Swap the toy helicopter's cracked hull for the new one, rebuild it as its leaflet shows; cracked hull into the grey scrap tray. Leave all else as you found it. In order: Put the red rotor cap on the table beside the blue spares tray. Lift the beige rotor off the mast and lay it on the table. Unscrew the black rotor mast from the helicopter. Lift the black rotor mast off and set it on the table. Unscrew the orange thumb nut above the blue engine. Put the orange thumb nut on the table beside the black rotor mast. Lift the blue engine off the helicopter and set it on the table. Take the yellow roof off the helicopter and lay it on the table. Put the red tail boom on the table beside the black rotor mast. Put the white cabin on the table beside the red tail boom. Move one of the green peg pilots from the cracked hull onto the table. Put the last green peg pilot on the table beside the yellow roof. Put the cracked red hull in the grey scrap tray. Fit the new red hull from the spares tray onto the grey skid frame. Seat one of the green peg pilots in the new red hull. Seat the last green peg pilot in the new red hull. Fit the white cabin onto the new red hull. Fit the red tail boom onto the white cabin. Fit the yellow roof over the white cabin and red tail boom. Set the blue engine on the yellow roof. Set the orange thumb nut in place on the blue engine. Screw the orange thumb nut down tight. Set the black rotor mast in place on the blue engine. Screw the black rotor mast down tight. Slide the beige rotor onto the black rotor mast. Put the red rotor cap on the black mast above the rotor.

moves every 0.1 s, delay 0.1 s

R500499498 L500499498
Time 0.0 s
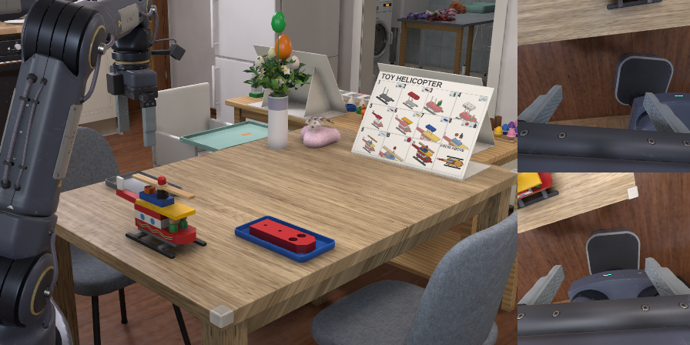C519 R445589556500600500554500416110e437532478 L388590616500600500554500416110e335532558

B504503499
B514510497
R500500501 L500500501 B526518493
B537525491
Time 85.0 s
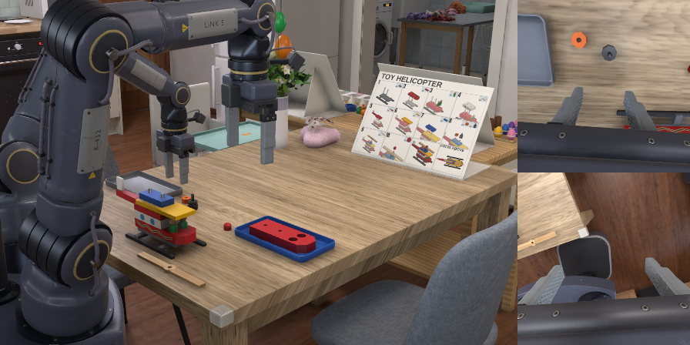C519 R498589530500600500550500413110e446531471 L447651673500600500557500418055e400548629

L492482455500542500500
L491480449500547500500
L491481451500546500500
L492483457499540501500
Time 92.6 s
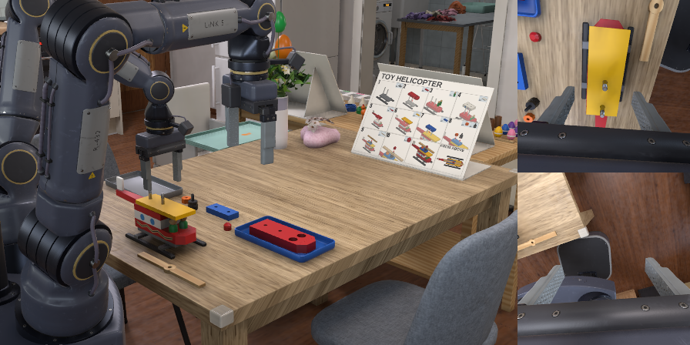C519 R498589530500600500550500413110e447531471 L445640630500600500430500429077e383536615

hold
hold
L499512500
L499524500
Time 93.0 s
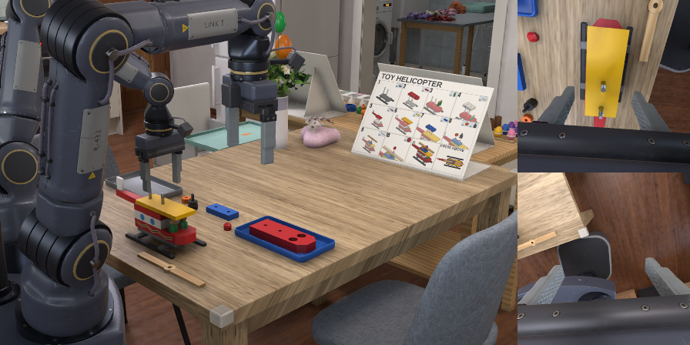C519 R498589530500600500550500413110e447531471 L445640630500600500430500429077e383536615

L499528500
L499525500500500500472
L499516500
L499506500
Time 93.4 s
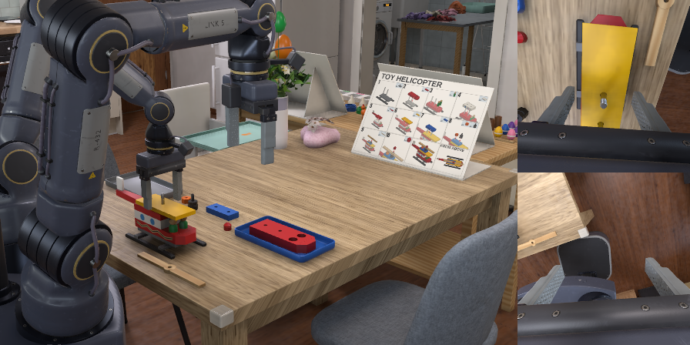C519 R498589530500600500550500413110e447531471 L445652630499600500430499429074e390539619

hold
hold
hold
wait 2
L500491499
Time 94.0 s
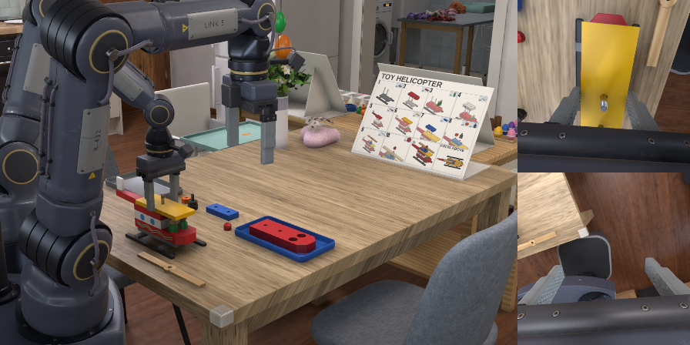C519 R498589530500600500550500413110e447531471 L444653630500600500430499429059e390539619

L500481499
L499474499
L500471499
L505471496
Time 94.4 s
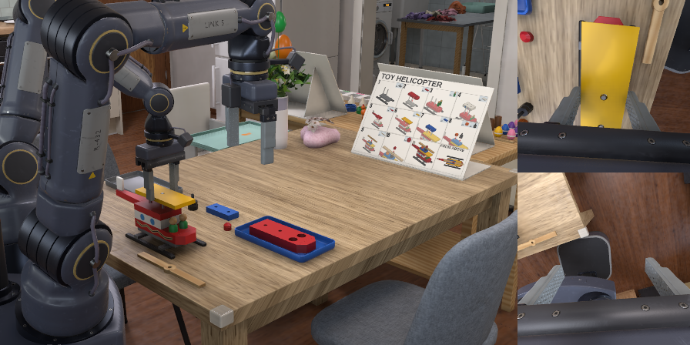C519 R498589530500600500550500413110e447531471 L445643630500600500430500429059e384536616

L512474491
L523487482
L532501475
L536513471
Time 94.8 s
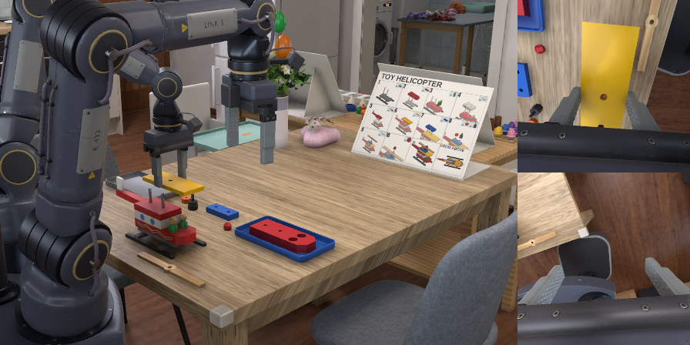C519 R498589530500600500550500413110e447531471 L452637625499600500430499429059e385536614

L537520470
L536523471
L535524472
L533528473
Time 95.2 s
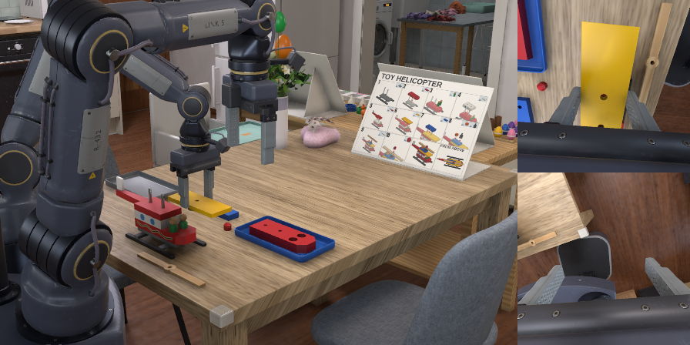C519 R498589530500600500550500413110e447531471 L470647611499600500430499429059e407542615

L531533476
L525539481
L519543485500499499500
L510537491
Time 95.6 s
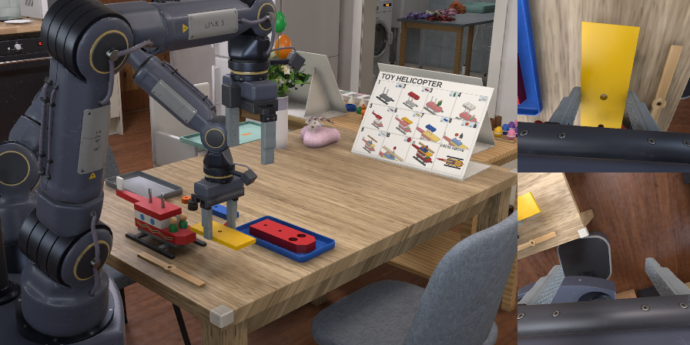C519 R498589530500600500550500413110e446531471 L482664602499600500430499429059e425552613

L504528496
L500515500
L499504500
L499499500
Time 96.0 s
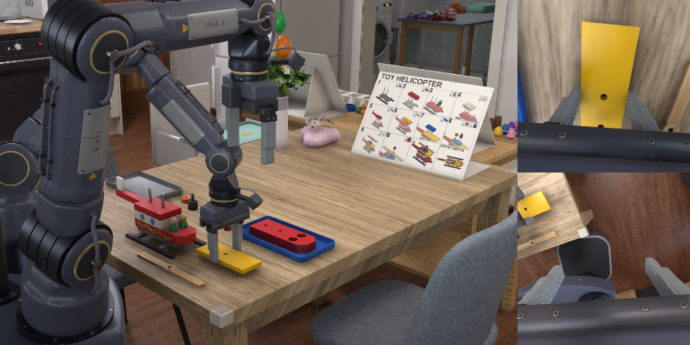C519 R498589530500600500550500413110e446531471 L483672601500600500430500428059e430556613

hold
L499500500
L499504500
L499509500500501500518
L499507500
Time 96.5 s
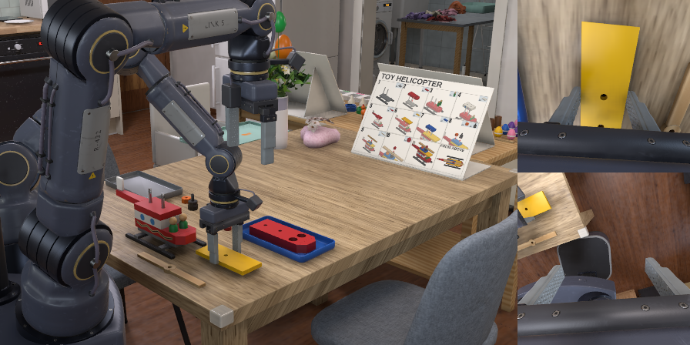C519 R498589530500600500550500413110e446531471 L483673601500600500430500429059e431557613

L499503500
hold
hold
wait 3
L499494500
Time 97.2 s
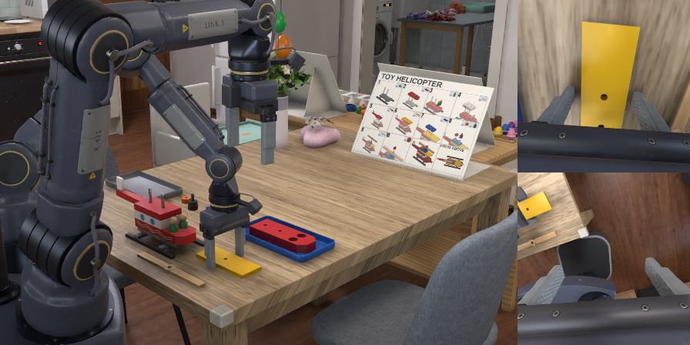C519 R498589530500600500550500413110e446531471 L483675601500600500430500429077e432558613

L498487501
L494474504
L488463509500500500503
L478461516
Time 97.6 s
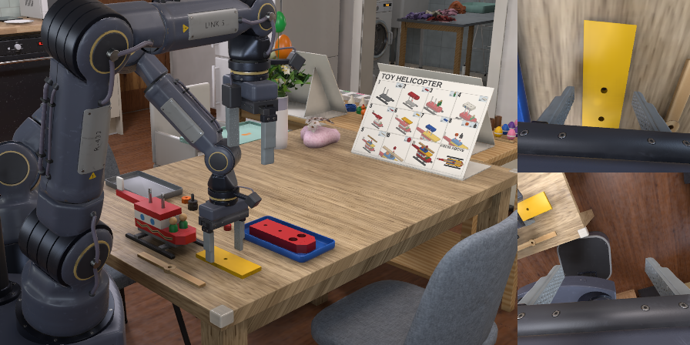C519 R498589530500600500550500413110e446531471 L482669602500600500430500429077e428554613

L470466523
L465473527
L463477528
L462478529
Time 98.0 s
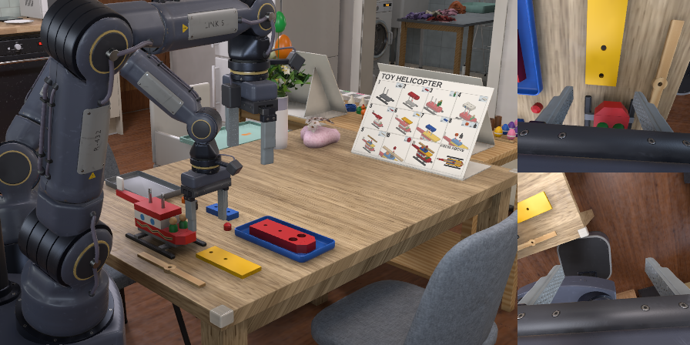C519 R498589530500600500550500413110e446531471 L469653612500600500430500429080e406543617

L462479529
L462480529
L462480530
L462481529
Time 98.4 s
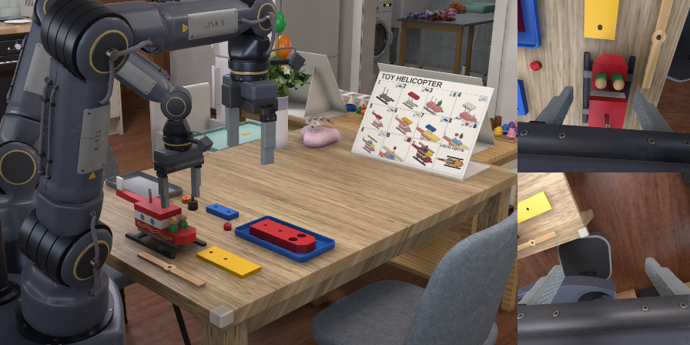C519 R498589530500600500550500413110e447531471 L454645624500600500430500429080e392538617

L465484527
L473492520
L482501513
L491503507
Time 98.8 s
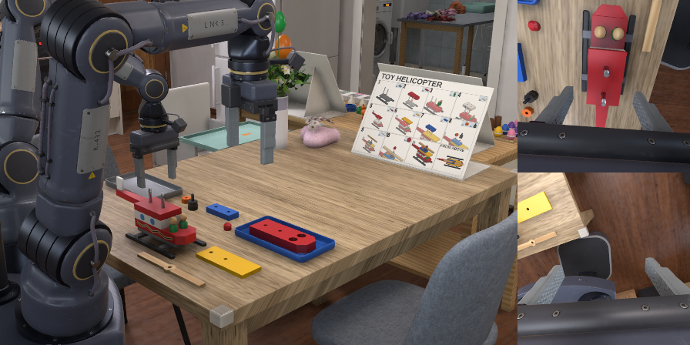C519 R498589530500600500550500413110e447531471 L440639635500600500430500429080e379535614

hold
hold
hold
L499508499
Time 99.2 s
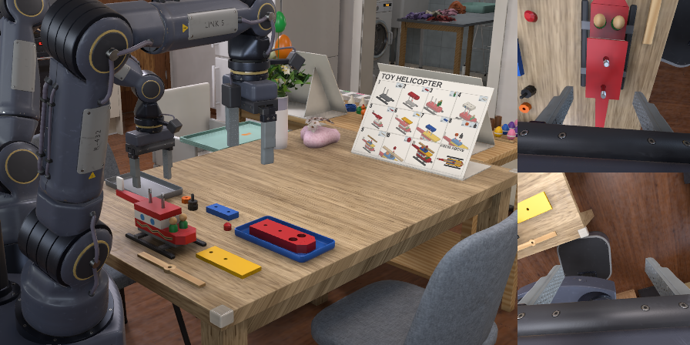C519 R498589530500600500550500413110e447531471 L438640637500600500430500429080e378535614

L499518499
L499527500
L499532500
L499527499
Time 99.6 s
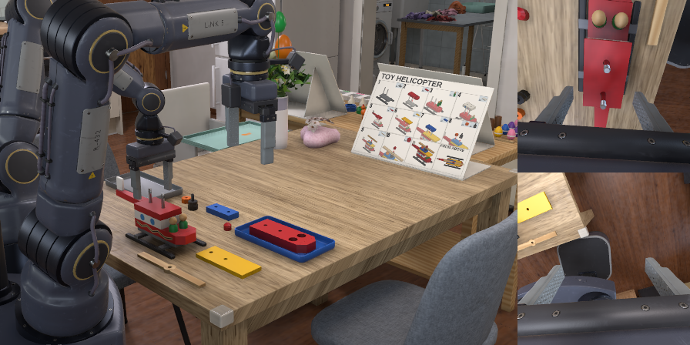C519 R498589530500600500550500413110e447531471 L438651637500600500430500429080e384538619

L499519499500500499473
L499509499
L499504499
hold
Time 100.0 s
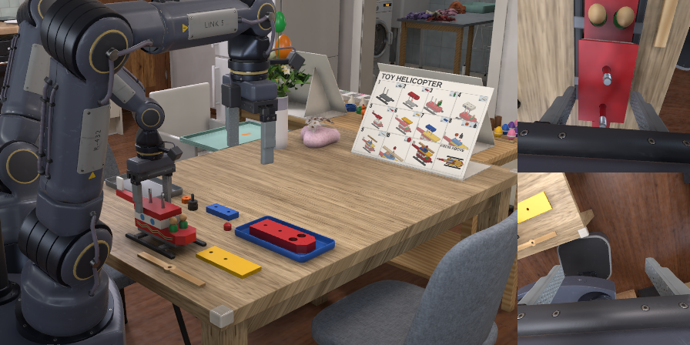C519 R498589530500600500550500413110e447531471 L438656637500600500430500429066e387540621

hold
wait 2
L500487500
L500474500
L499466499
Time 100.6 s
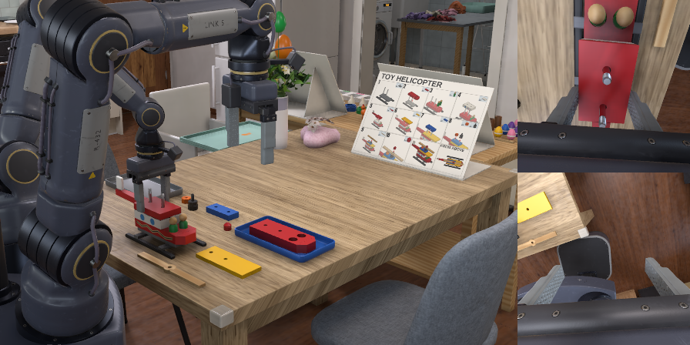C519 R498589530500600500550500413110e447531471 L438653637500600500430500429063e384538619

L500463499
L503465503
L508473508
L515493516
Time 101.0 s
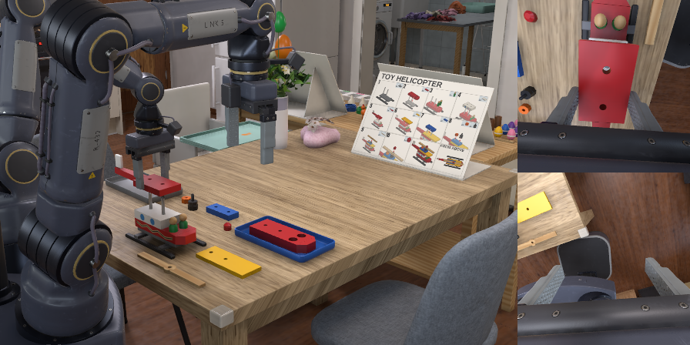C519 R498589530500600500550500413110e447531471 L439638638501600500430500429063e378535614

L522512523
L525524526
L526530527501500500500
L525534526
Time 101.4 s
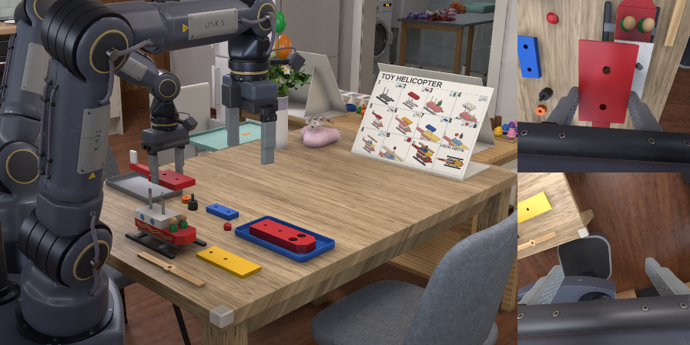C519 R498589530500600500550500413110e447531471 L447643647500600499430499429063e388540621

L524537526
L520539522
L516542518
L510536511
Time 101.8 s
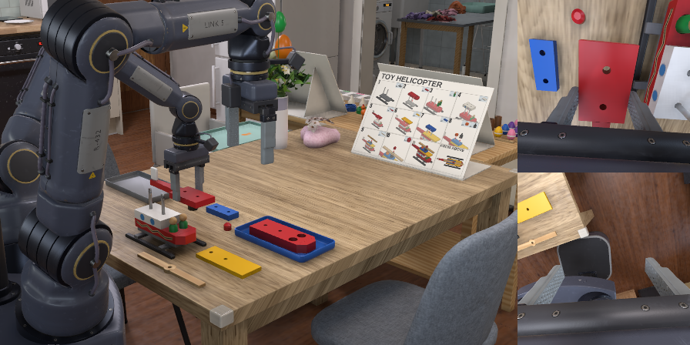C519 R498589530500600500550500413110e446531471 L459661658500600499430499429063e405555633

L505528505
L501514501
L499504500
hold
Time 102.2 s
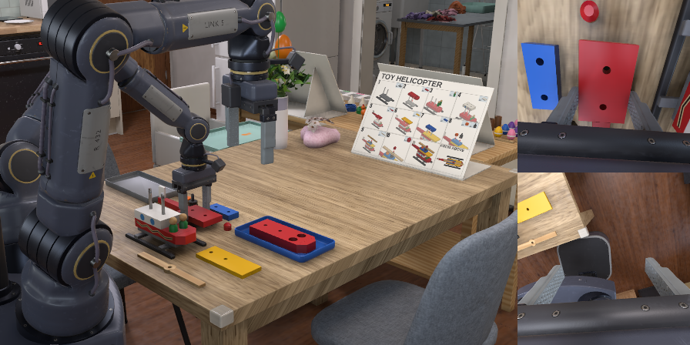C519 R498589530500600500550500413110e446531471 L461671661500600500430500429063e408559636

hold
L500504499
L500508499500500500517
L499506499
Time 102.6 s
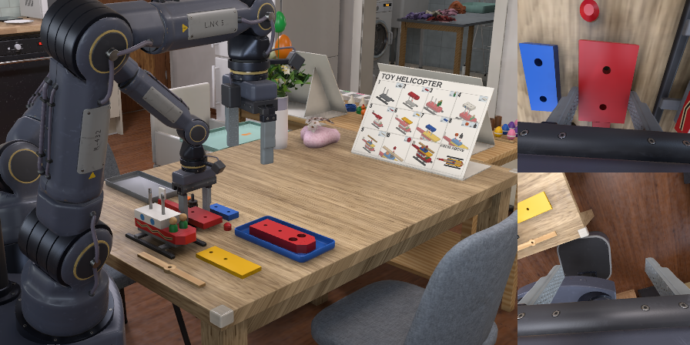C519 R498589530500600500550500413110e446531471 L461673661500600500430500429063e409560636

L499502499
L499500499
hold
hold
hold
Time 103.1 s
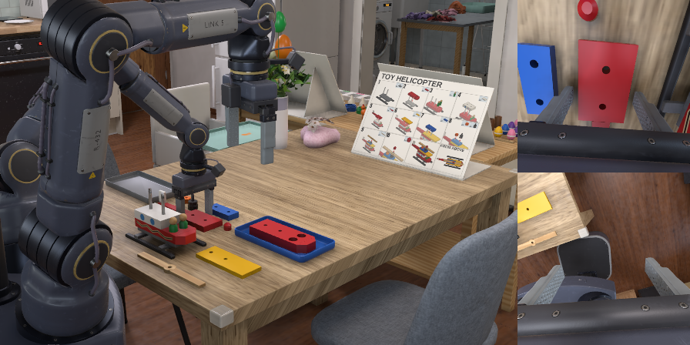C519 R498589530500600500550500413110e446531471 L461674661500600500430500429080e409561637

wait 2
L500491500
L500482500
L500472499
L498465497
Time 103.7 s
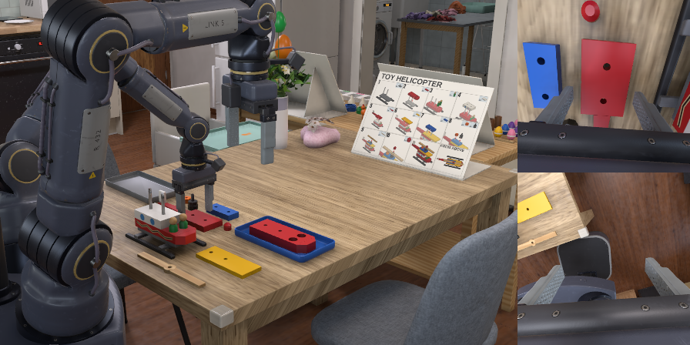C519 R498589530500600500550500413110e446531471 L461667661500600500430500429080e407557635

L493458491
L487455484
L479460473
L473470464
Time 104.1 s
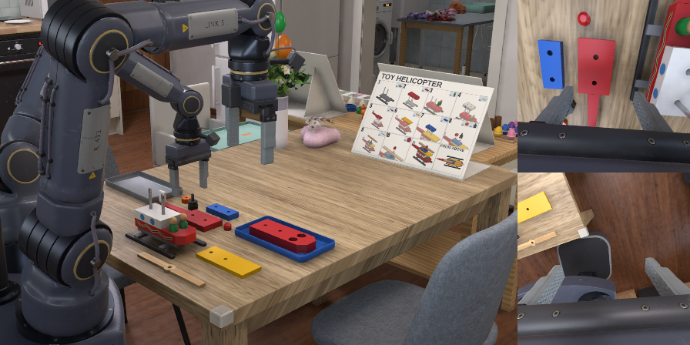C519 R498589530500600500550500413110e446531471 L457651656500600500430501429080e400549630

L470477459
L470482459
L474486466
L480490475
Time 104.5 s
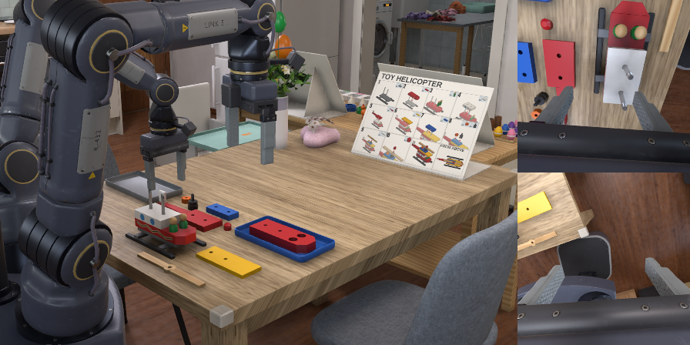C519 R498589530500600500550500413110e447531471 L444641638501600501430501429080e383537617

L488495485
L496498494
hold
hold
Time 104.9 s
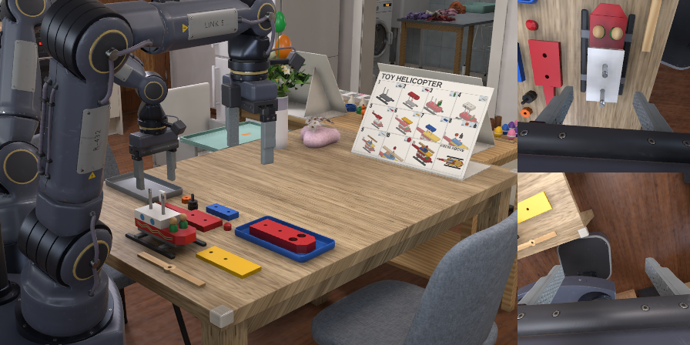C519 R498589530500600500550500413110e447531471 L441640634500600500430500429080e380535614

L499510499
L499523499
L499536500
L499542500
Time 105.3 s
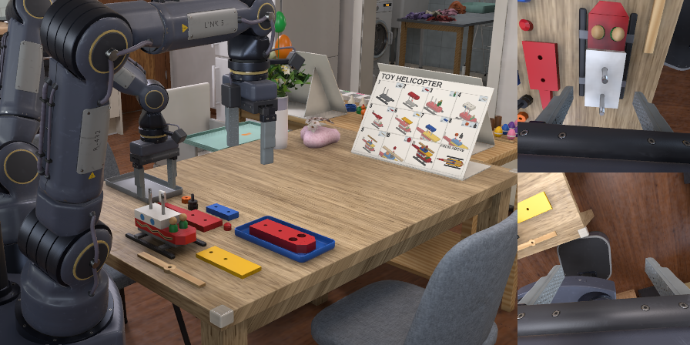C519 R498589530500600500550500413110e447531471 L441649634500600500430500429080e385538618

L499536500
L499526499500500500473
L499513499
L499504499
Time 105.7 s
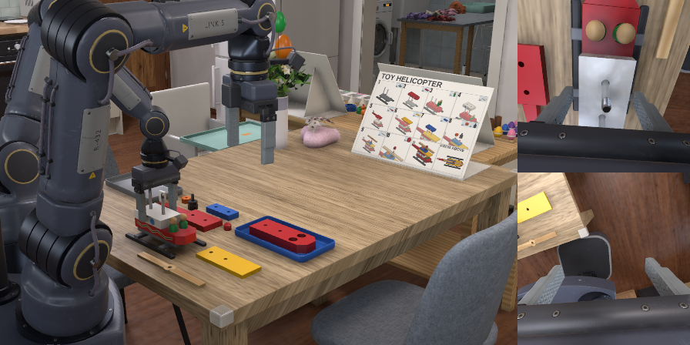C519 R498589530500600500550500413110e446531471 L441661634500600500430499429080e392542623

hold
L500500500
hold
hold
hold
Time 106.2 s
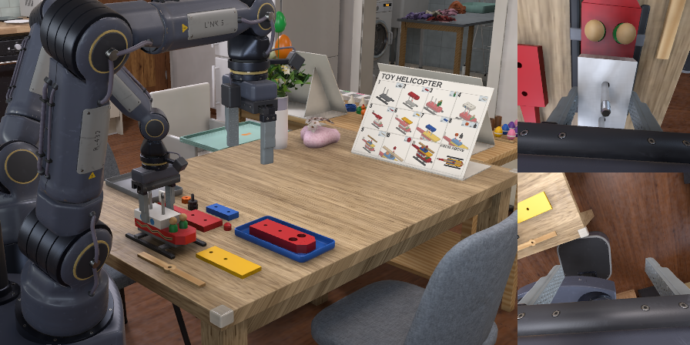C519 R498589530500600500550500413110e447531471 L441661634500600500430500429063e393542623

hold
L499489499
L499478499
L500469499
L500466500
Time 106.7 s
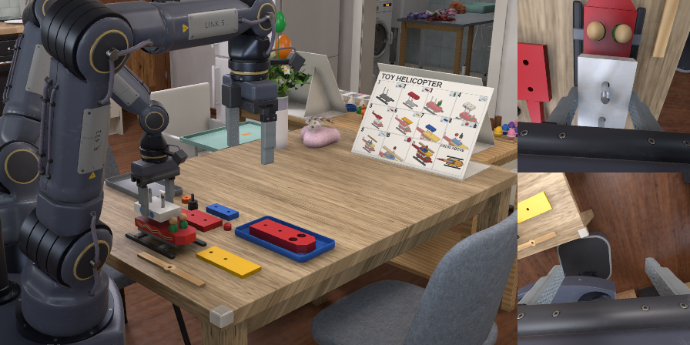C519 R498589530500600500550500413110e447531471 L441655634500600500430500429063e390540621

L499465500
L498466501
L493474509
L487481520
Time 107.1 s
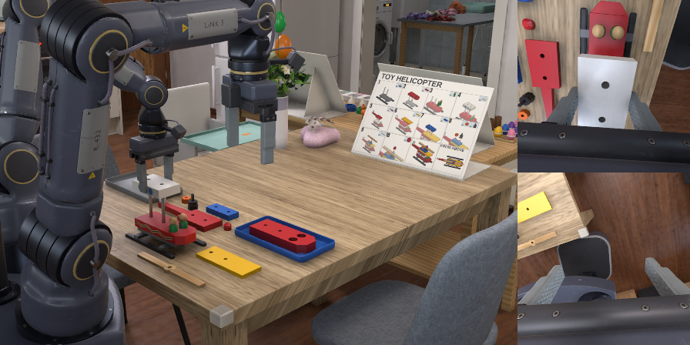C519 R498589530500600500550500413110e447531471 L440640636500600500429500429063e379536615

L479489533
L472495541
L470506543
L473517541
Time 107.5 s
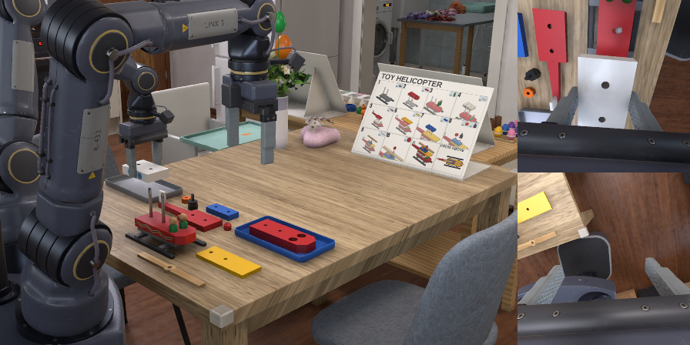C519 R498589530500600500550500413110e447531471 L429638652500600499430500429063e376536615

L480532532
L485544522
L490551513
L494551507
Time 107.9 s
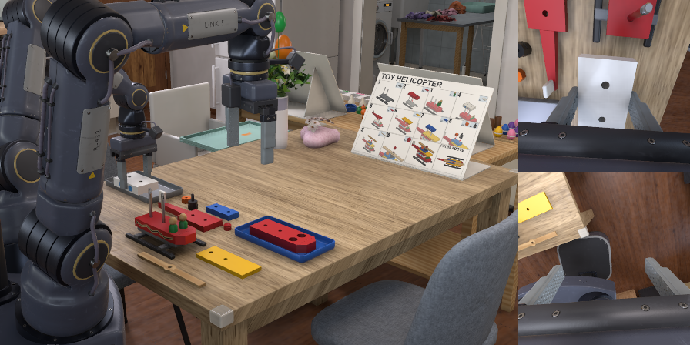C519 R498589530500600500550500413110e447531471 L422656663500600499430499429063e382542626

L497543503
L498533500
L500516499
L500504498
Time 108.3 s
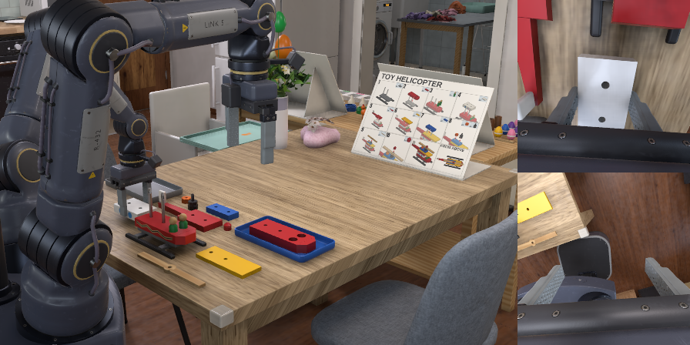C519 R498589531500600500550500413110e446531471 L421671664500600500430500429063e387549633

hold
hold
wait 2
L500504499
L500509499500499500518
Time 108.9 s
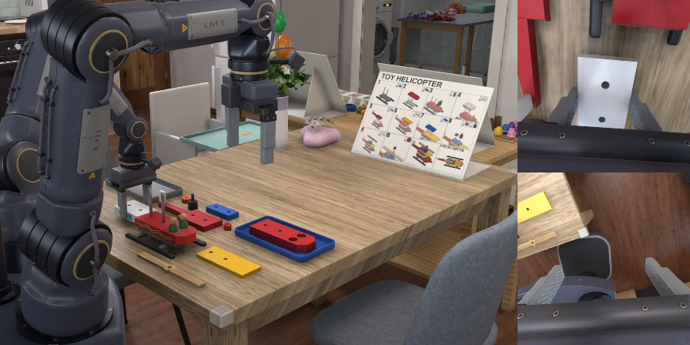C519 R498589530500600500550500413110e447531471 L422671664500600500430500429063e387549633

L499508500
L499503500
hold
hold
